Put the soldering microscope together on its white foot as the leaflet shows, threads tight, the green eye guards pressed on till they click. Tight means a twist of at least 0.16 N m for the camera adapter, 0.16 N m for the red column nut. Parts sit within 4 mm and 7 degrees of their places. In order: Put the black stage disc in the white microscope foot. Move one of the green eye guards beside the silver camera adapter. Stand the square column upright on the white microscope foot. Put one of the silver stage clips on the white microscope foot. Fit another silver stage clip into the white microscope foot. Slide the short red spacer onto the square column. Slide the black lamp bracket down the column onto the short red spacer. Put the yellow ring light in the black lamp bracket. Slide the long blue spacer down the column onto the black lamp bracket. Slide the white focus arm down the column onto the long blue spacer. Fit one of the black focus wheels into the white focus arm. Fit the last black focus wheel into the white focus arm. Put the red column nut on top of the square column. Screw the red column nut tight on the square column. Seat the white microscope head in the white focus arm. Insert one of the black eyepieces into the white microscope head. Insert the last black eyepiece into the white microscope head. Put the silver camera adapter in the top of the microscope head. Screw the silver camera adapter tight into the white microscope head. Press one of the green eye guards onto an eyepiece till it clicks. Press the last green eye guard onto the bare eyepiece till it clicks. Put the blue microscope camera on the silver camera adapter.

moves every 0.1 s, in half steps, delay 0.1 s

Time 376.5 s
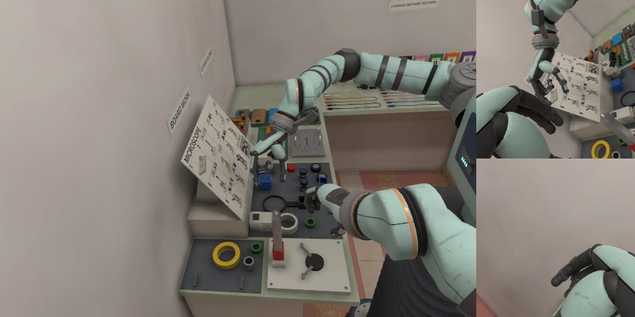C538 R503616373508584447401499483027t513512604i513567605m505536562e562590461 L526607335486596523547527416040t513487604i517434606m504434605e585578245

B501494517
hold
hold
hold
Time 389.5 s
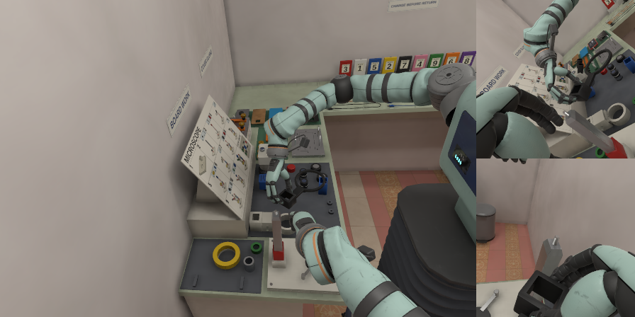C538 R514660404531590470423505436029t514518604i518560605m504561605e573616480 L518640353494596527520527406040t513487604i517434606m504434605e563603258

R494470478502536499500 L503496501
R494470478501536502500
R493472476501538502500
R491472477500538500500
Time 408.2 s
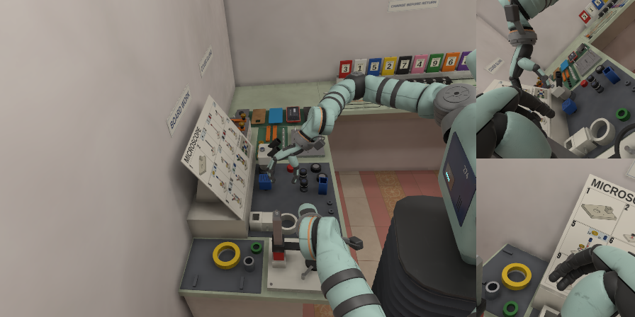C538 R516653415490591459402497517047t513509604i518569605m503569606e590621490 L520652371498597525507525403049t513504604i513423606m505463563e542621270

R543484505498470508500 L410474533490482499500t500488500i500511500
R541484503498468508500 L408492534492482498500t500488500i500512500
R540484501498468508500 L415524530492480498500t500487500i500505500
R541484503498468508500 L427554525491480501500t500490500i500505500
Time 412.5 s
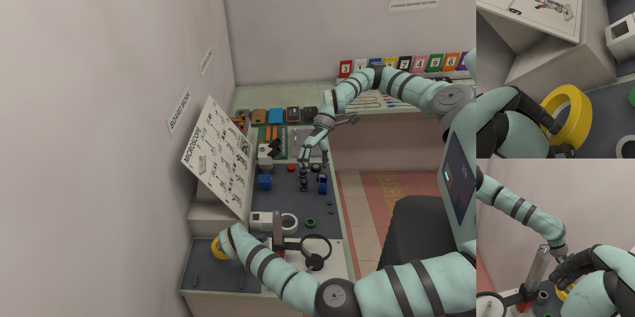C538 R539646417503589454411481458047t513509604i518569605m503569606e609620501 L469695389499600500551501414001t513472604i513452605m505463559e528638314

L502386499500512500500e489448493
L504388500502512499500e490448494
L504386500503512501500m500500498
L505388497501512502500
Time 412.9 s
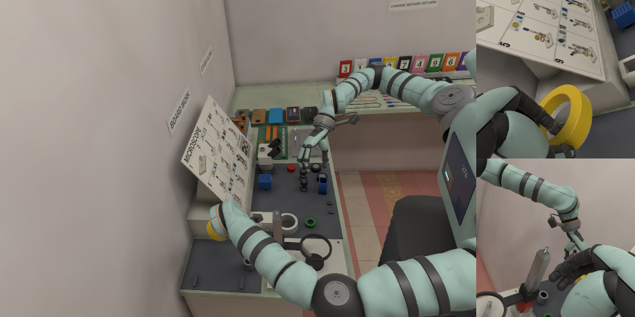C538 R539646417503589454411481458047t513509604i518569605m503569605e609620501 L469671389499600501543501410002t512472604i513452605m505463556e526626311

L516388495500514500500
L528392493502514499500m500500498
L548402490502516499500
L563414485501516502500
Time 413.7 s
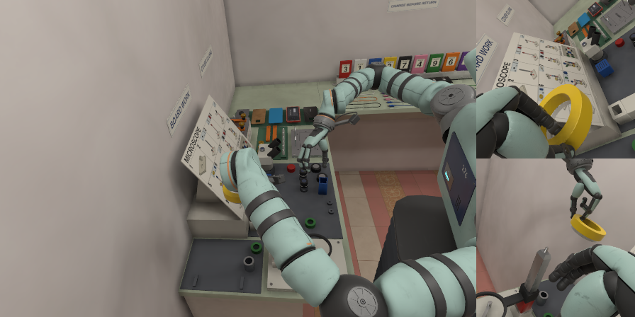C538 R539646417503589454411481458047t513509604i518569605m503569606e609620501 L491634384497600503522503402002t512472604i513452605m505463554e528610296

L607492476502514499500e521486446
L607500476500512500500e521490450
L607514476499512498500e522498454
L603528478501514497500
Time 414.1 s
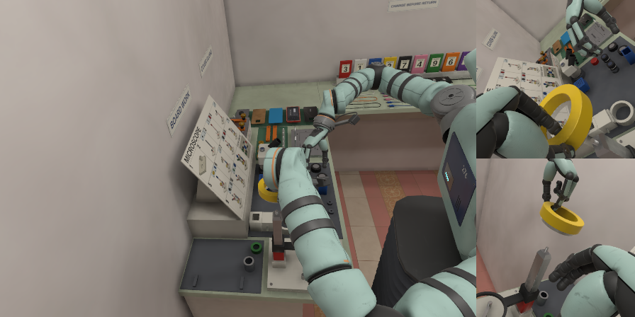C538 R539646417503589454411481458047t513509604i518569605m503569606e608620501 L514634378496600503513503401002t512472604i513452605m505463554e533608284

L589552482501516497500t505474489m500499499
L570576484501516497500
L545592490502516499500
L525600495502514499500
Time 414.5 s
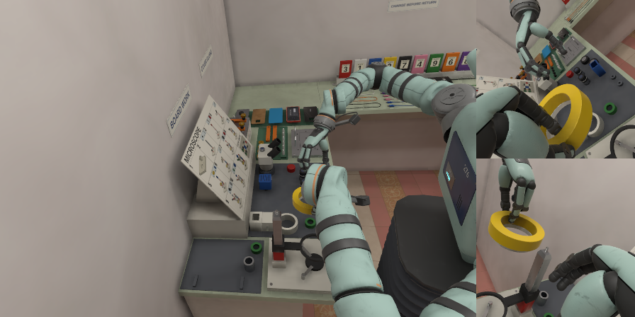C538 R539646417503589454411481458047t513509604i518569605m503569605e608620501 L531647375497600504501504400002t513471604i513452605m505462553e537616278

L512604497502514499500
L506604499500512500500
L504598500500510500500
L504590500500510500500
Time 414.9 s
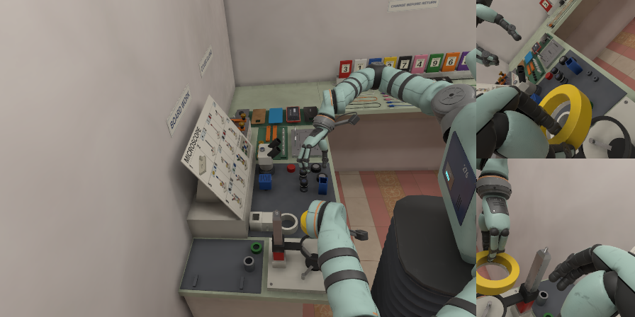C538 R539646417503589455411481458047t513509604i518569605m503569605e608620501 L533671374498600504491504400002t513471604i513452605m505462553e538631277

L502570499
L502548499501502502500
L502522499
hold
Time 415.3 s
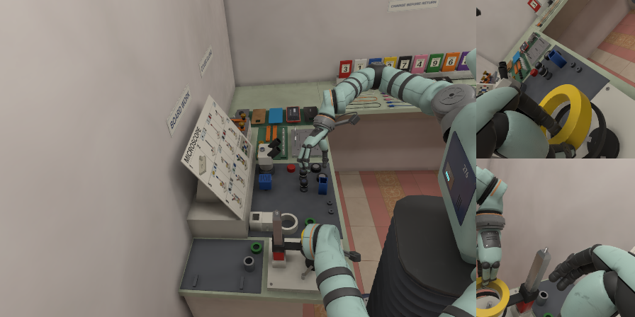C538 R539646417503589455411481458047t513509604i518569605m503569606e608620501 L533685374498600505487504401002t513471604i513452605m505462553e540638278

hold
L499498503497500502500
L496502505493500504500
L498506504
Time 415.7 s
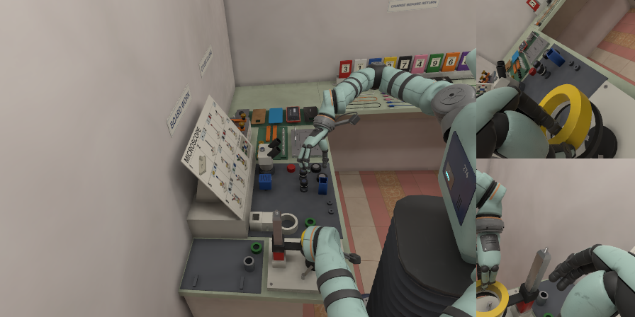C538 R539646417503589455411481458047t513509604i518569605m503569606e608620501 L533686375497600503487502401002t513472604i513452605m505462553e539638279

L501510502
L503508501
L503504501503500501500
L503504501507500500500
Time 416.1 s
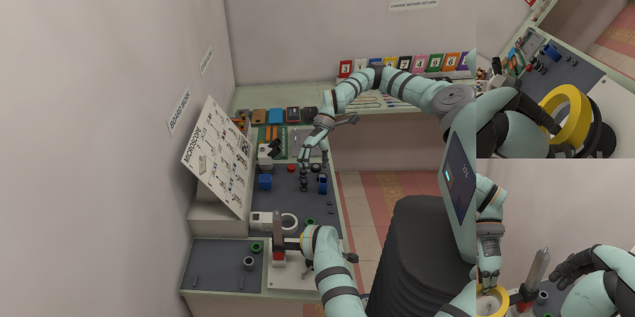C538 R539646417503589455411481458047t513509604i518569605m503569605e608620501 L532688375496600502487501401002t513471604i513452605m505462553e540640280

L501504497511500498500
L501506495512500497500
L501506495512500497500
L501506495509500499500
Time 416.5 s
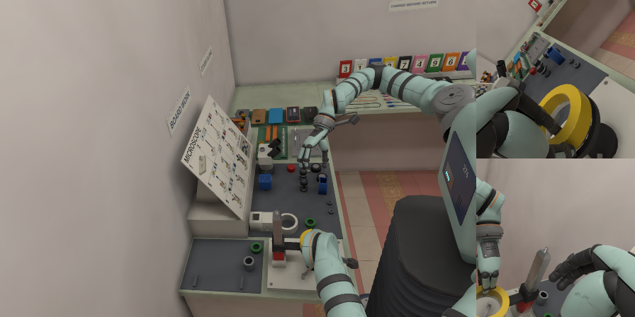C538 R539646417503589455411481458047t513509604i518569605m503569605e608620501 L532690375497600509487509401002t513472604i513452605m505462553e543643277

L501504497507500500500
L502502499504500500500
hold
hold
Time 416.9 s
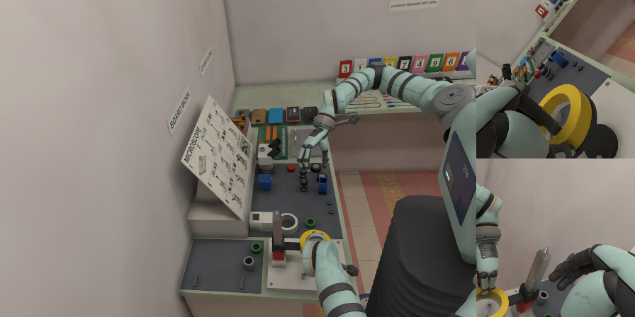C538 R539646417503589455411481458047t513509604i518569605m503569606e608620501 L532691375498599514488513402002t513472604i513452605m505462553e544644276

hold
Ri500501500
Rt500495501i499506501m500491496 L502496499
Rt500488501i497513500m501475483
Rt500483500i495517499m502469467
Rt500485498i496514497m502478463
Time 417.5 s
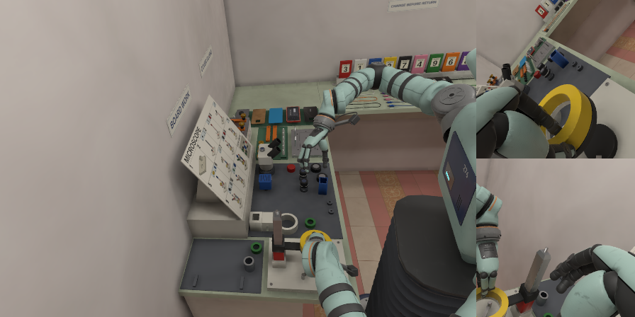C538 R539646417503589455411481458051t513502605i516578606m504552596e608620501 L532691375498599514487513402002t513472604i513452605m505462553e544644276

Rm501491477
Ri499503499m500498491
Rm500500495
Rm500500496
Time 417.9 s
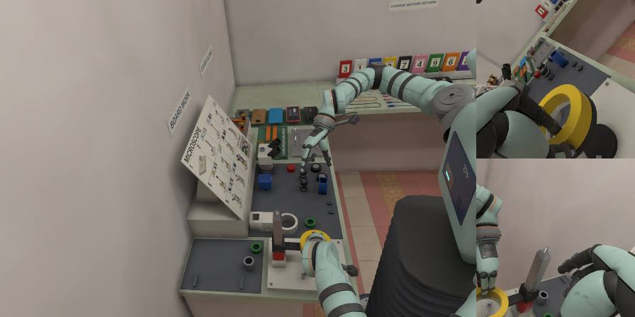C538 R539646417503589455411481458060t513490603i513589604m505537566e608620501 L532691375498599514487513402002t513472604i513452605m505462553e544644276

hold
hold
hold
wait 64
R510518520500508500500t500503501i500496501 Lt504477490i504523489
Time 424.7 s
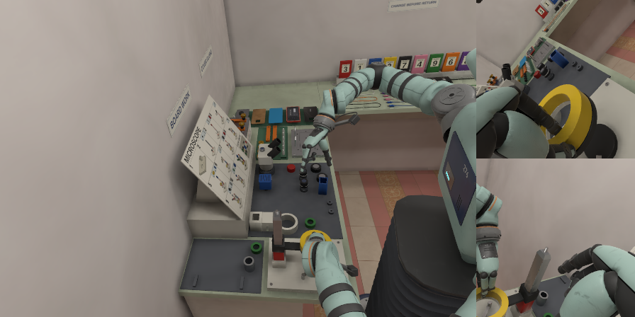C538 R539646417503589455411481458060t513490603i513589604m505537563e608620501 L532691375498599514487513402002t513472604i513452605m505462553e544644276

R519540540501516497500t500512502i500488502 L502494499t502489496i502511496
R528554555500522493500t500517501i500483501 Lt500501500i499500500
R530562566502526492500i500486501 Li499499500
R531568568502528492500t500510500i500490500 Lt500502500i500499500
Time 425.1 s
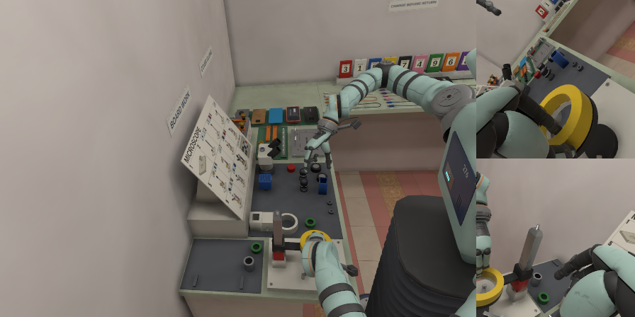C538 R543656427500589455406484470041t513502605i513575605m505537563e617621504 L532691375498599514487513402004t513473604i513450606m505462553e544644275

R531568568502530492500t500504500 L502492499t500502500i500498500
R529568569502530492500t500506500i500496500 L501470495t500503500i499497500
R528568567502528492500t501515499i501488499m500500498 L499442487502498499500t500507500i499492499m500502503
R530568566503528493500t500503500i500496500m500500499 L489420474504492500500t500505500m500501503
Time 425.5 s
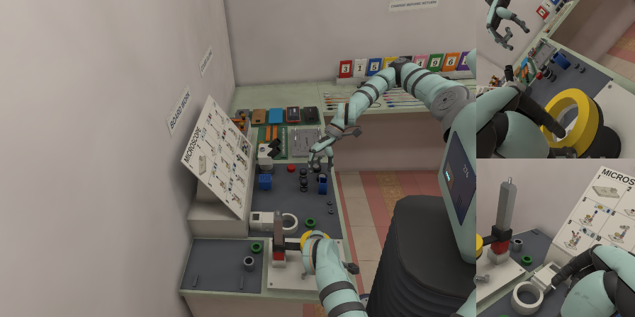C538 R550673444495590456401491494026t513513605i513566605m505537562e635621506 L532685373498599514488514402010t513477604i513447606m505462553e544640274

R531568568503528493500t500497500i500503500m500500501 L480410463506484499500t500503500m500501506
R531568568502528492500i499507500m500500501 L474406457508482498500i500498500m500500504
R530566566502530492500t500496500 L471406455508480498500m500500502
R527564561503528493500 L471408455508480498500m500500502
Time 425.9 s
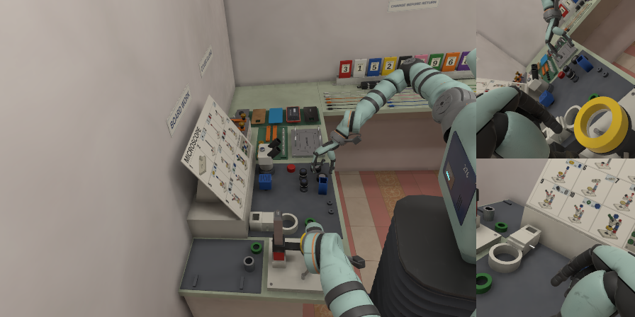C538 R556689459490590459401497516029t513510605i513568605m505537562e644623506 L526665365497598519501519402015t513480604i512441605m505464558e548625264

R524560551503522493500 L472408454511480498500
R514550531501514495500 L473410455509480499500m500500502
R507538512 L474418460508482498500m500500502
R504522502 L479434468506486499500
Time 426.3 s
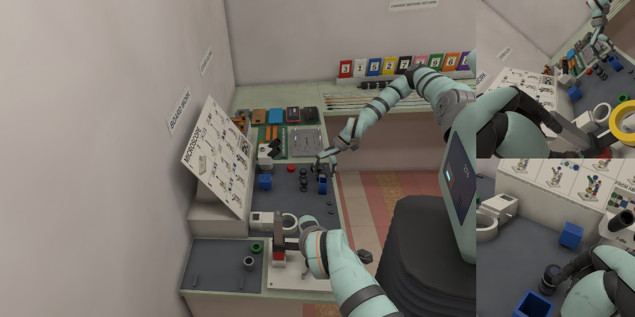C538 R559701467489591460404500527030t513510605i513569605m505537562e648629505 L520646356495597525516525405015t513480604i512441605m505464560e556612257

L487454478504492500500m500500502
L495476487502496499500
hold
hold
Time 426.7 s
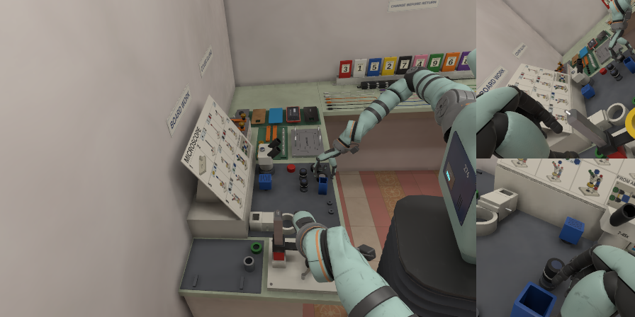C538 R559702467489591461404500527030t513510605i513569605m505537562e648630505 L518640353494596526520527406015t513480604i512441605m506464562e558609255

L502498499
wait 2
R500514496t500506500i500495500
R499528494
R499528494t500506500i500495500
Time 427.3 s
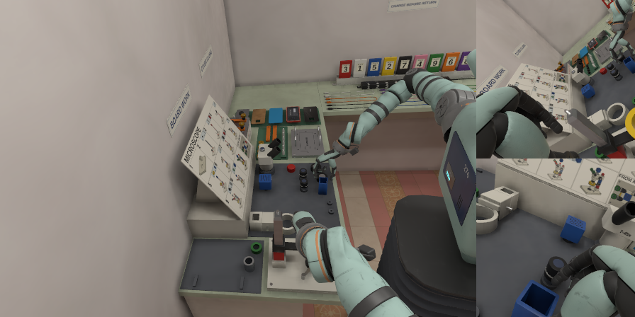C538 R559705466489591461404500526024t513514605i513565605m505537562e647633504 L518640353494596526520527406015t513480604i512441605m506464562e558609255

R501522495503502501500t500505500i500495500
R502512496t500504500i500495500
Rt500504500i500495500
R502498499t500499500i500495500
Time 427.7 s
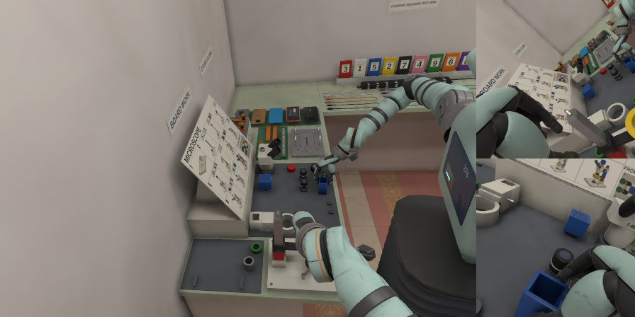C538 R559709466489592462404499527018t513518605i513561605m505537562e648637503 L518640353494596526520527406015t513480604i512441605m506464562e558609255

Rt500504499i500496499
R502494499t500511498i501490498m500500498
R501470497t501519495i502484496m500500497
R495444491t502520495i503483495
R483434471500498500500t502520494i503481494m500500497
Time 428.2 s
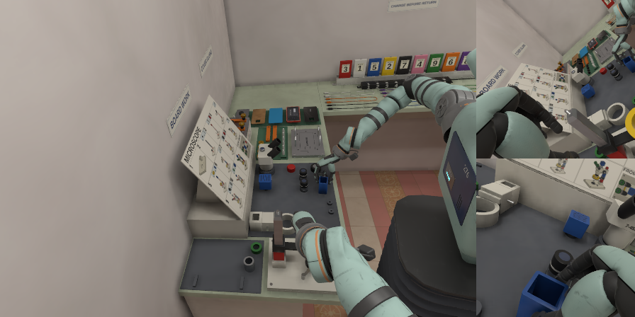C538 R558705466489592462404499527016t512519604i513559605m505537560e647633504 L518640353494596526520527406015t513480604i512441605m506464562e558609255

R468434447498496501500
R458436434498494501500m500500497
R456438431
R456438431501496502500e432516496
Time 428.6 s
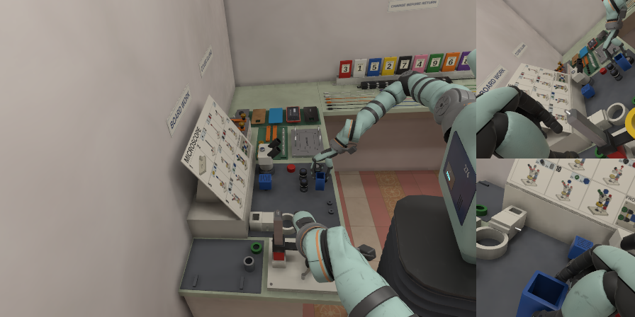C538 R551691454490591461403499525016t513520604i513559605m505537557e638635504 L518640353494596526520527406015t513480604i512441605m506464562e558609255

R455438429501496502500m500500498
R457440428498496501500
R457440428498496501500
R455440429501496502500m500500498
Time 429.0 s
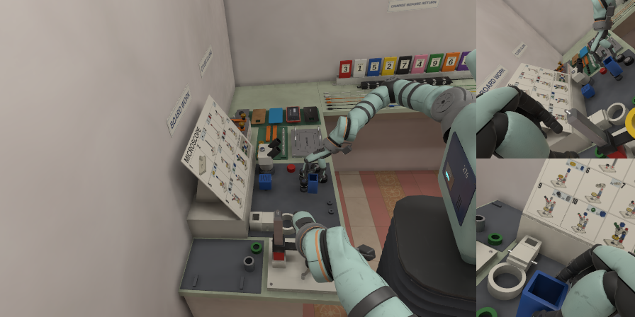C538 R541678439490591461402499522016t513520604i513559605m505537555e620638502 L518640353494596526520527406015t513480604i512441605m506464562e558609255

R456438431501496502500
R456438431498494501500
R455440429t503519495m500501499
R456440431499496503500
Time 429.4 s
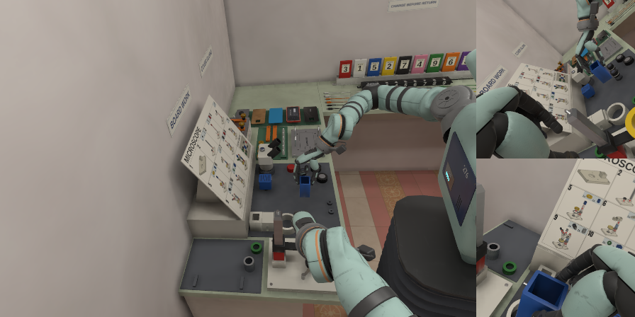C538 R530666423491591460402499518016t513520604i513559605m505537553e600636494 L518640353494596526520527406015t513480604i512441605m506464562e558609255

R458440430499496503500
R458438430499496503500
R456438431501496502500 L503496501
R457440432500496500500
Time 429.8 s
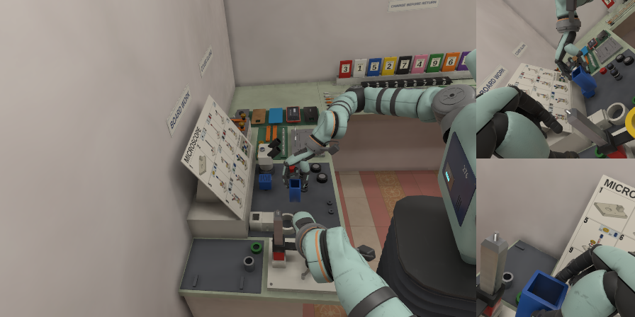C538 R520653407492591460401498515016t513519604i513559605m505538553e582630482 L518640353494596526520527406015t513480604i512441605m506464562e558609255

R457440432498496501500
R461442435499496503500
R465450442
R477480462499498503500
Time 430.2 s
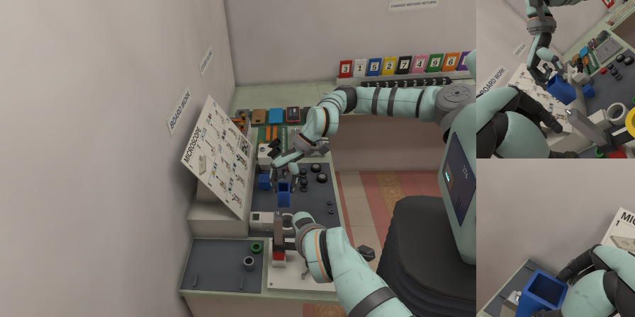C538 R511641392493592461401498512016t514519604i513559605m505538553e571621469 L518640352494596526520527406015t513480604i512441605m506464562e558609255

R490510483
R499514498
R502504503
hold
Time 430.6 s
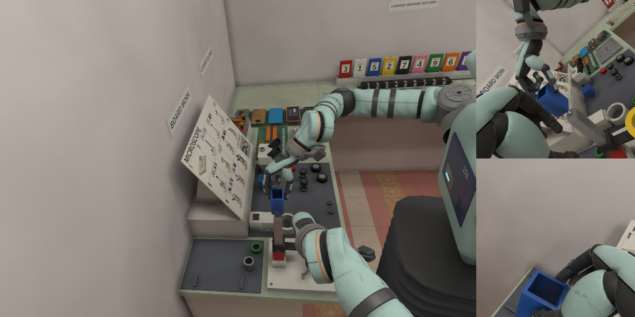C538 R508642388493592460401497512016t514519604i513559605m505538553e569623467 L518640353494596526520527406015t513480604i512441605m506464562e558609255

hold
hold
hold
R504496502
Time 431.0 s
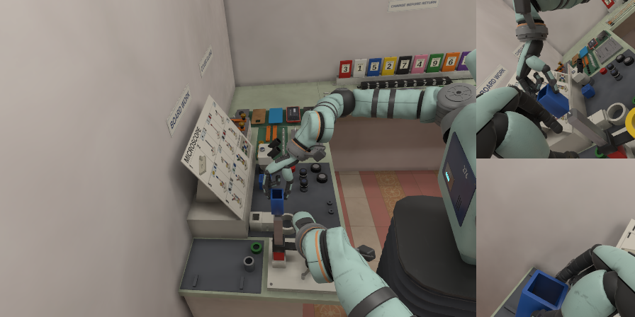C538 R508642388493591460401497512016t514519604i513559605m505538553e569623467 L518640352494596526520527406015t513480604i512441605m506464562e558609255

R505496504
hold
hold
hold
